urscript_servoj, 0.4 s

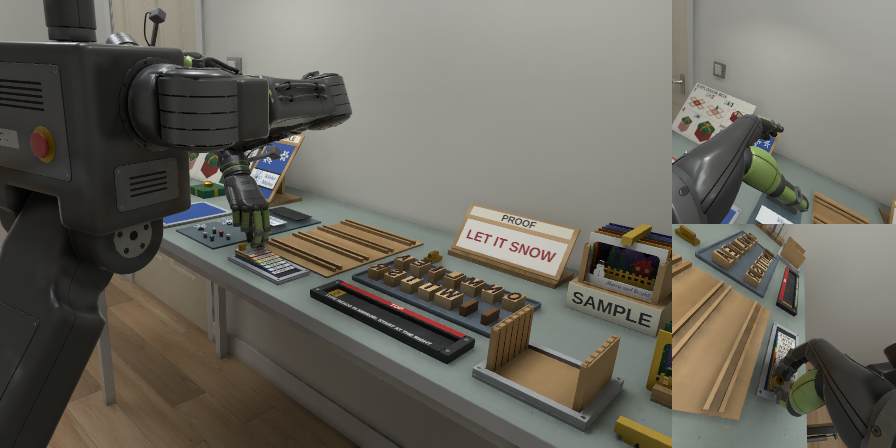R joints 90 1 -111 86 -74 104 21, 371 -37 861, 0 0 -100, -47 -88 1, 16, tips 12 31 123, 24 63 125, 7 62 125, -10 43 56, -22 42 51. L joints 43 29 -8 134 35 -88 79, 495 152 1175, 51 -69 -51, -86 -43 -26, 96, tips 15 12 123, 21 -106 124, 4 -106 125, -13 -107 122, -28 -104 102. Torso joints 408. Base. Camera -461 -714 1229, 83 48 -30, 51 -86 4
servoj([1.5795, 0.0256, -1.9397, 1.5016, -1.2969, 1.8093, 0.3748]) # right
rq_move(212) # right
set_thumb([0.012, 0.031, 0.123]) # right
set_index([0.024, 0.063, 0.125]) # right
set_middle([0.007, 0.062, 0.125]) # right
set_ring([-0.010, 0.043, 0.056]) # right
set_little([-0.022, 0.042, 0.051]) # right
servoj([0.7498, 0.5056, -0.1472, 2.3466, 0.6047, -1.5430, 1.3841]) # left
rq_move(0) # left
set_thumb([0.015, 0.012, 0.123]) # left
set_index([0.021, -0.106, 0.124]) # left
set_middle([0.004, -0.106, 0.125]) # left
set_ring([-0.013, -0.107, 0.122]) # left
set_little([-0.028, -0.104, 0.102]) # left
set_torso([0.408])
set_base([0.000, 0.000, 0.0000])

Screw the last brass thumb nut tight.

servoj([1.5807, 0.0275, -1.9395, 1.5029, -1.2967, 1.8101, 0.3742]) # right
rq_move(198) # right
set_thumb([0.015, 0.027, 0.124]) # right
set_index([0.024, 0.067, 0.125]) # right
set_middle([0.007, 0.067, 0.125]) # right
set_ring([-0.010, 0.040, 0.063]) # right
set_little([-0.021, 0.040, 0.058]) # right
set_base([0.000, 0.000, -0.0001])
